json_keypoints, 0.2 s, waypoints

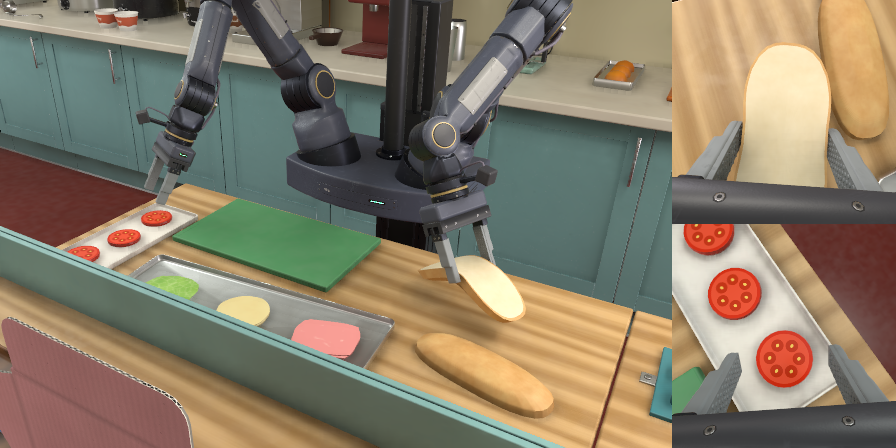R 500 -318 72, 42 -24 -87, -48 -87 0, 77. L 494 393 96, 21 45 -87, 91 -42 0, 72. Base. Camera 1385 649 642, -77 -45 -46, -50 86 1
{"right": {"points": [448.7, -289.4, 176.7, 523.1, -275.5, 71.7, 476.1, -360.4, 72.0]}, "left": {"points": [469.5, 338.6, 199.5, 536.1, 373.9, 95.4, 452.5, 412.4, 95.7]}, "base": [0.0, 0.0, 0.000]}

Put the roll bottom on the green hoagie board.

{"right": {"points": [448.7, -289.2, 176.7, 523.1, -275.3, 71.7, 476.1, -360.2, 72.0]}, "left": {"points": [459.8, 317.7, 199.7, 531.1, 341.7, 95.5, 454.8, 392.7, 95.5]}}
